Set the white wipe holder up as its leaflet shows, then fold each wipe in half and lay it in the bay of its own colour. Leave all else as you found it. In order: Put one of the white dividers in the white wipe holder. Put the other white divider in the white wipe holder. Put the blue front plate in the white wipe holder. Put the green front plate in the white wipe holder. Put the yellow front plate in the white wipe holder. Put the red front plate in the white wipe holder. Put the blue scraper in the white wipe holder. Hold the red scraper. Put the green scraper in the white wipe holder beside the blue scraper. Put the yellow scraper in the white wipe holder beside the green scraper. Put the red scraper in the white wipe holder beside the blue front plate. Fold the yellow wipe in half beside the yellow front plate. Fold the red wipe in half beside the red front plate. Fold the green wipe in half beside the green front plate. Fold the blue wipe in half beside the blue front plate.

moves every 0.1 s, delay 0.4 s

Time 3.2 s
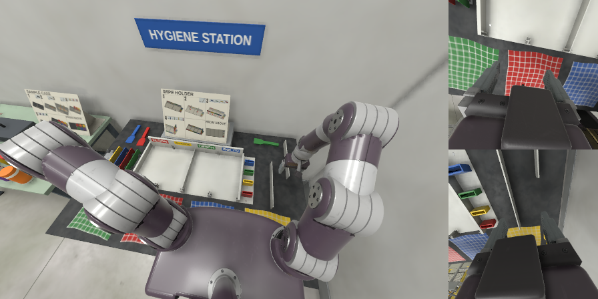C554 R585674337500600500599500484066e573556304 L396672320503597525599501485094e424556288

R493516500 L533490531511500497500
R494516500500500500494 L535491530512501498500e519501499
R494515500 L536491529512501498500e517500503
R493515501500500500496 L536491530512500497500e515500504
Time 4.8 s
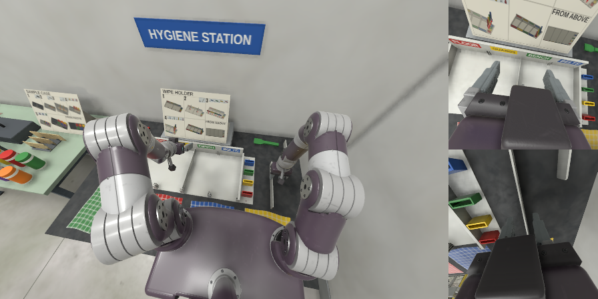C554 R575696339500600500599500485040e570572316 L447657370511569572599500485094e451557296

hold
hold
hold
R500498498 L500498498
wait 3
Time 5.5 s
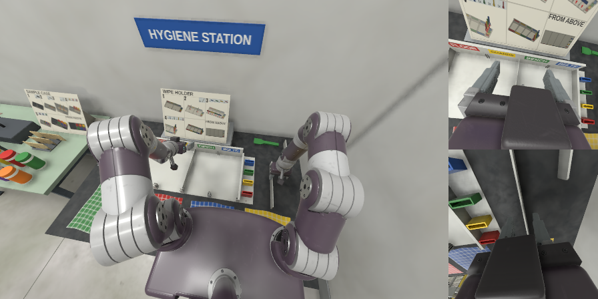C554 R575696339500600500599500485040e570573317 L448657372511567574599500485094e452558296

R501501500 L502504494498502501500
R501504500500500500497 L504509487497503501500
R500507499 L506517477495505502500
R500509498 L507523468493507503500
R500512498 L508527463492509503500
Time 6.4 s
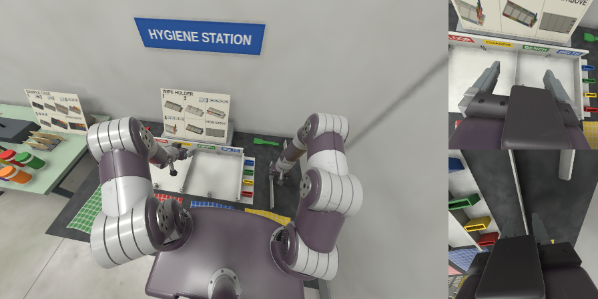C554 R575699339500600500599500485037e570575318 L450664363514572568597502478094e452559295

R500517499 L509529461491509504500
R500513499 L509528462491509504500
R500510498 L508526464491508503500
R500507499 L505519473493506502500
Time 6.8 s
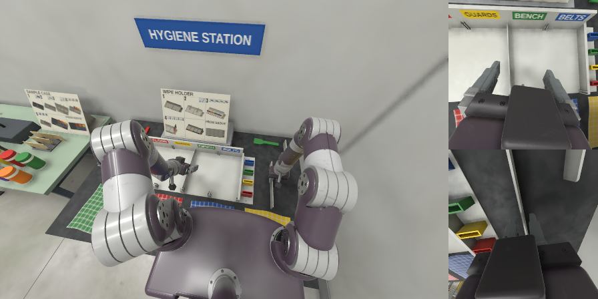C554 R575706339500600500599500485027e570582321 L454676347520581555593502464094e450563297

R500504500501500500497 L503513483495504501500
R500502500 L501507491497502500500
L500502497499501500500
Re500500501 L500499499e501500497
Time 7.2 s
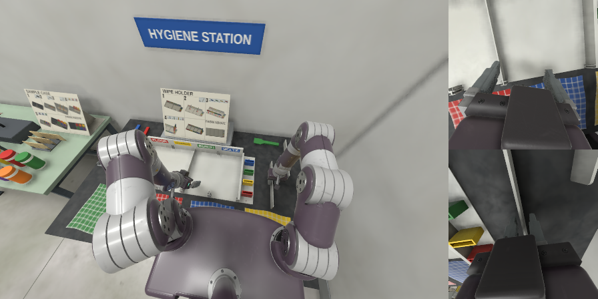C554 R575712339500600500599500485027e571587323 L458688331522588542588501452094e450569295

Le502500498
hold
hold
hold
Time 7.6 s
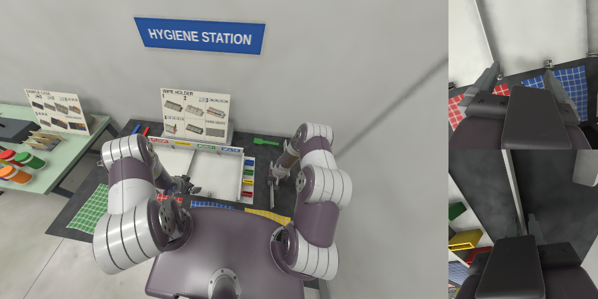C554 R575714339500600500599500485024e571589323 L459692327523590537586499448094e450571295

hold
R500499499500500500488
hold
hold
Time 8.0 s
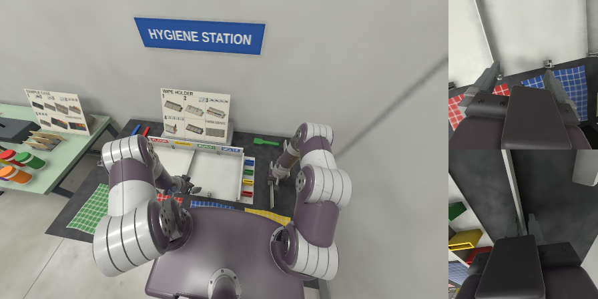C554 R575714339500600500599500485024e571589323 L459692327523590537586499449094e451571294

hold
R499499499500500500488
hold
R500499499
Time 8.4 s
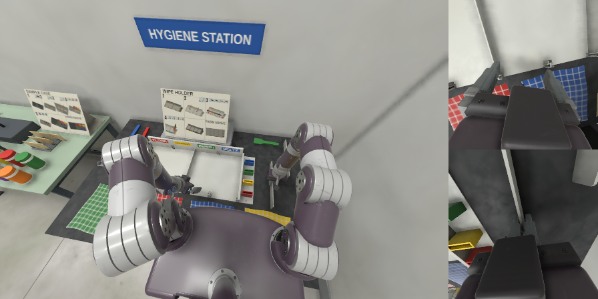C554 R575714339500600500599500485012e571589323 L459692327523590537586499448094e451571294

hold
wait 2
R500493499
R500485499
R500474499
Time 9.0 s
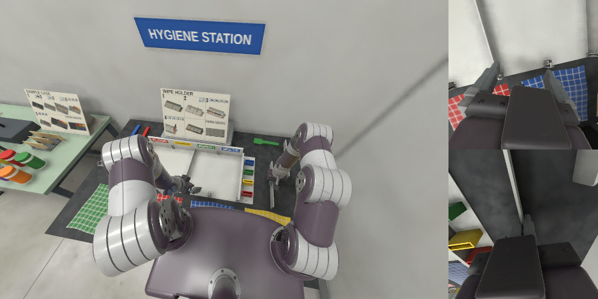C554 R575714339500600500599500485007e571589323 L459692327523590537586499448094e451571294

R498465500
R494463501
R488466503
R478473506
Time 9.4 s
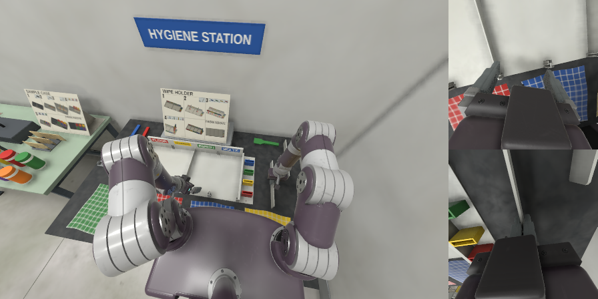C554 R575710339500600501599500485007e571586322 L459692327523590537586499448094e450571294

R469481508
R462489509499500500500
R459493510
R457496509
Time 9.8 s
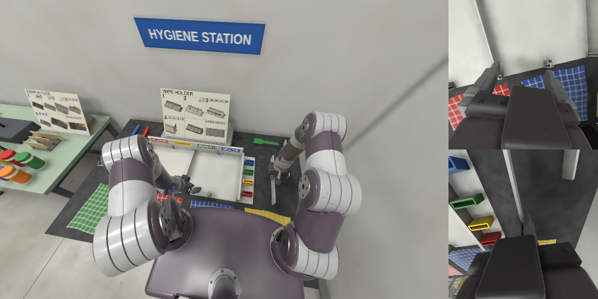C554 R573697340500600501599500485007e568574318 L459692327523590537586499449094e450571294

R456497509
R456499508
R456500507
R456501507
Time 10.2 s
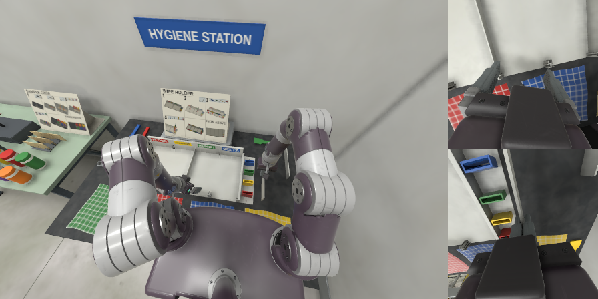C554 R556691345501600500599499485007e557570317 L459692327523590537586499449094e451571294

R456501508
R457501508
R456501507
R456500507
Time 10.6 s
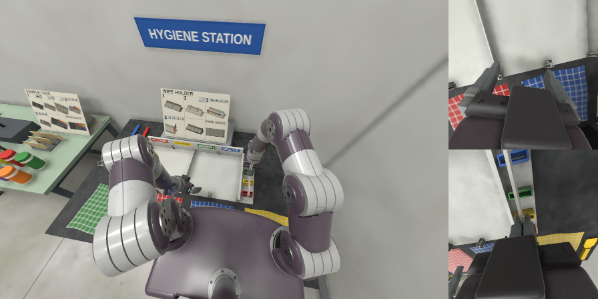C554 R538691348501600500599499485007e544571318 L459692327523590537586499449094e451571294

R457501507
R458502508
R460503507
R464506506
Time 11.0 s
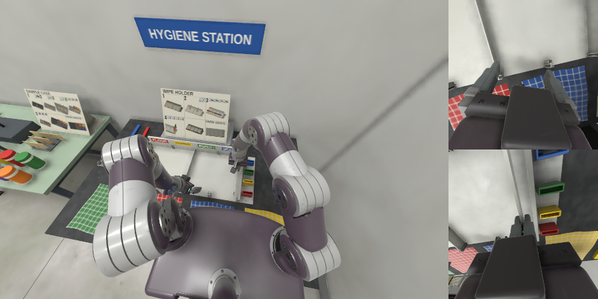C554 R519692352501600499599499484007e533575317 L459692327523590537586499449094e451571294

R469509505
R474511505
R478511504
R483509502
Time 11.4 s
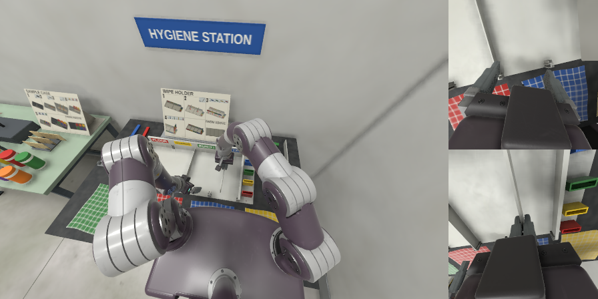C554 R504692355501600499599499485007e523580317 L459692327523590537586499449094e451571294

R489506501501500500500
hold
hold
R501499499
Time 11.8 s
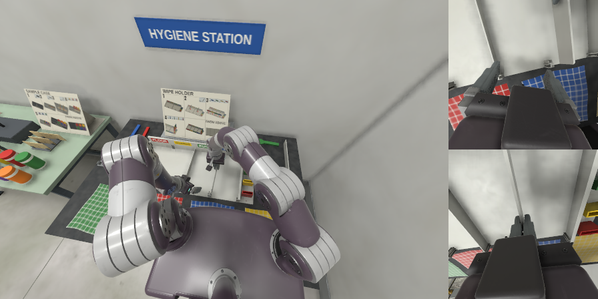C554 R492697357500600499599499485007e516588317 L459692327523590537586499449094e451571294

hold
hold
R500500500
R500501500
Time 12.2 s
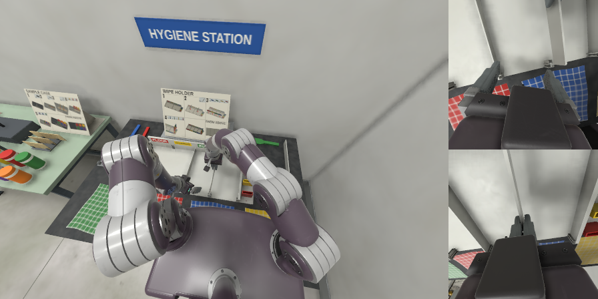C554 R490698357501600500599499485007e515591317 L459692327523590537586499448094e451571294

R499503501500501501500
R499504501
R500503501
R500502501
R500501500
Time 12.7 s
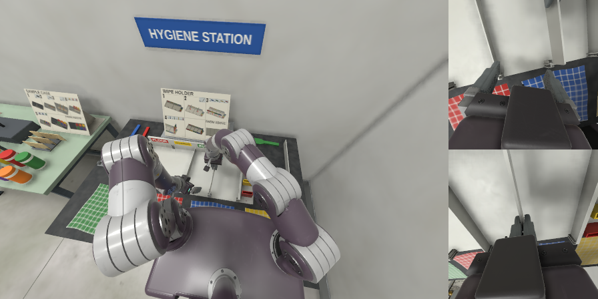C554 R489699358500600500599500484007e514591317 L459692327523590537586499449094e451571294

hold
hold
R501499499
hold
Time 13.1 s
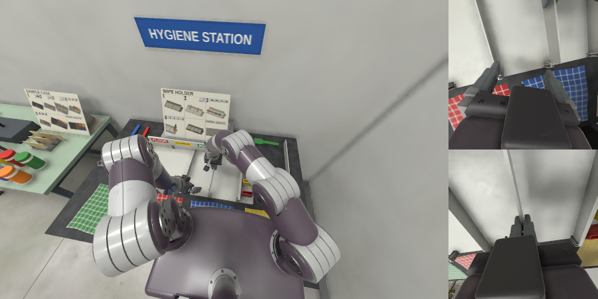C554 R489701359500600500599500484007e514593318 L459692327523590537586499448094e451571294

hold
R501499499
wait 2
R501499499
R501501499
R501503499
R501505499
R501505499
R501505499
R501505499
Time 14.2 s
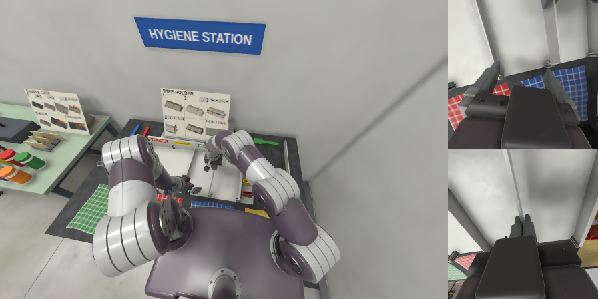C554 R489701359500600500599500484007e514594318 L459692327523590537586499448094e451571294

R502506498
R502507498
R501507497
R501498499500500500500
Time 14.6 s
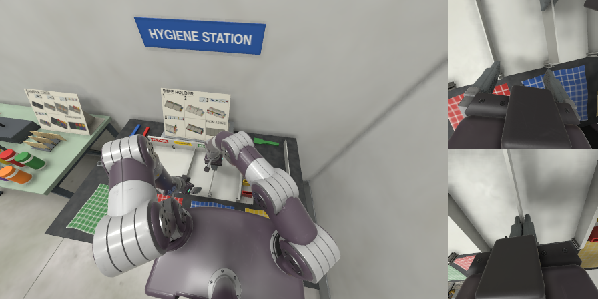C554 R489704359499600499599500484008e514596318 L459692327523590537586499448094e451571294

R501496497501500500500
hold
hold
hold
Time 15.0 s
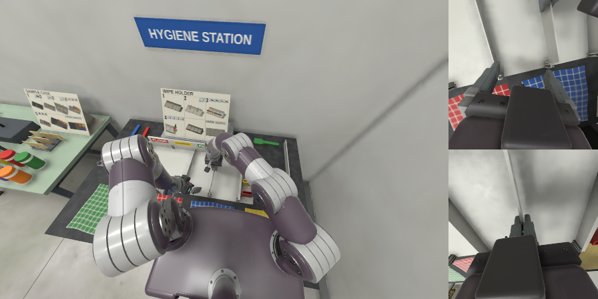C555 R489706359499600499599501484008e514598318 L459692327523590537586499448094e451571294

hold
hold
R501498498502500499500
R501497498503500499500
R501495498503500499500
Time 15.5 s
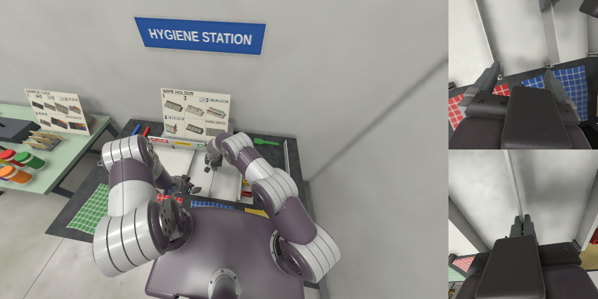C554 R489705359499600499599501484007e514597318 L459692327523590537586499449094e451571294

R501495498503500499500
R500494498504500499500
R500494499504500499500
R501495499
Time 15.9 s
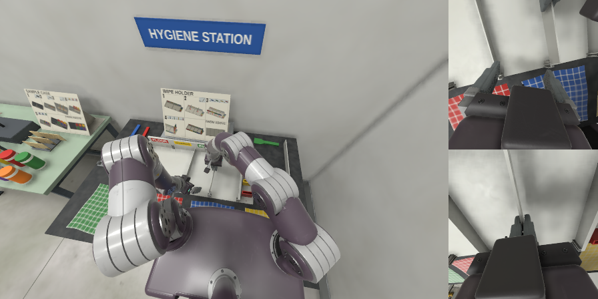C554 R489704359500600502599500484007e514596318 L459692327523590537586499448094e451571294

R501497500
R501498502501500500500
hold
hold
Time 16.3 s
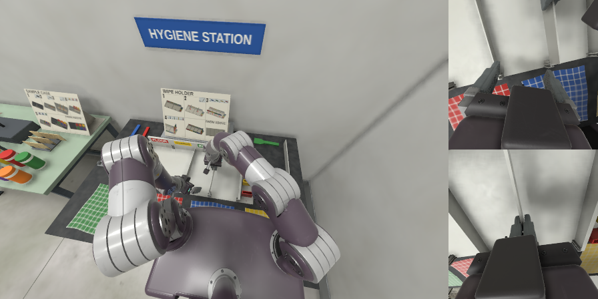C554 R489702359502600507599500484007e513593316 L459692327523590537586499448094e451571294

hold
hold
R501499500
R501499501
hold
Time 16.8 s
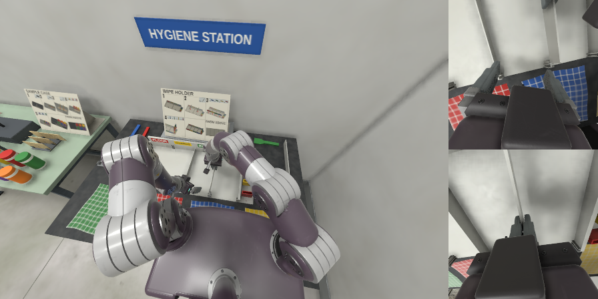C554 R489702359502600507599500484007e513592316 L459692327523590537586499448094e451571294

R501499500
R501499501
hold
R501499499
hold
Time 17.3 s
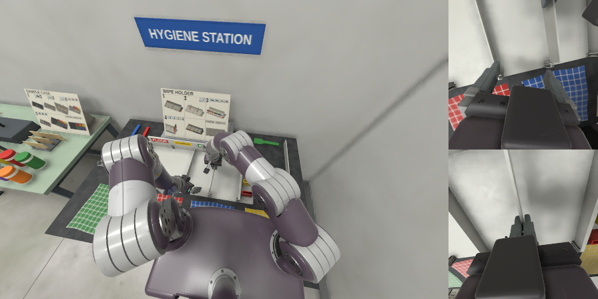C554 R489702360502600507599500484007e513593317 L459692327523590537586499448094e451571294

hold
hold
hold
hold
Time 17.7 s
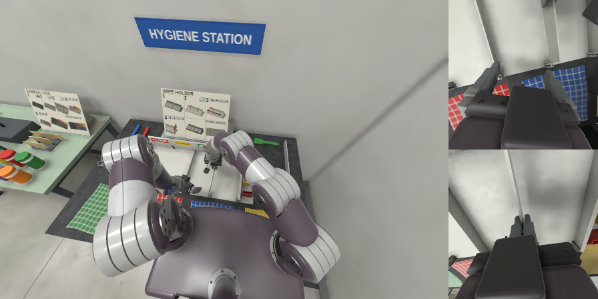C554 R489702360502600507599500484007e513593317 L459692327523590537586499448094e451571294

hold
R501501499
R501502499
R501503499
R500504499
R500504499
R501503499
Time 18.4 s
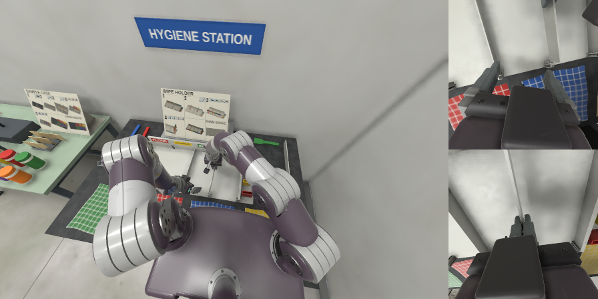C554 R489702360502600508599500484007e513593317 L459692327523590537586499448094e451571294

R501503499
R501502499
hold
hold
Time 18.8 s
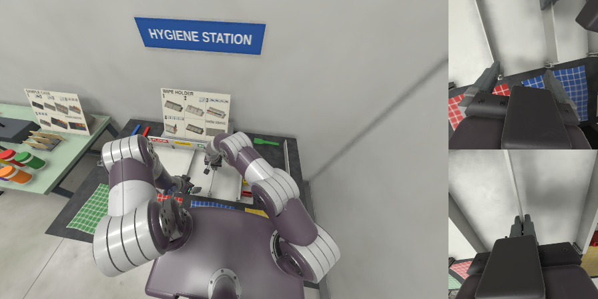C554 R489704360502600507599499484007e513595317 L459692327523590537586499448094e451571294

R501500499
R501502499
R501503499
R501504499
R501505499
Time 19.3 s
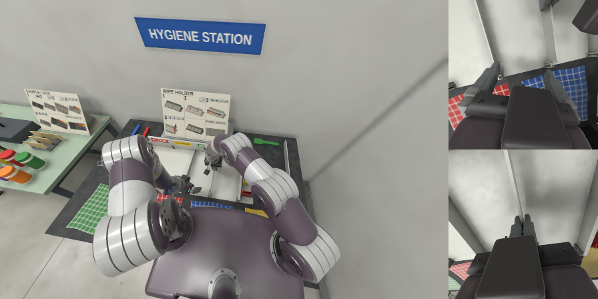C554 R489705360502600508599500484007e513596317 L459692327523590537586499448094e451571294

R501505499
R501505499
R501505499
R501505499
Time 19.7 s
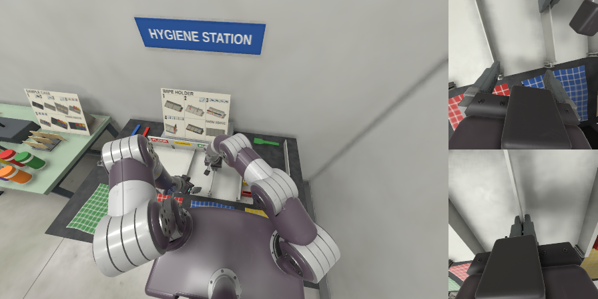C554 R489707360502600508599500484007e513597317 L459692327523590537586499449094e451571294

R501505499
R501505499
R502504499
R502504499
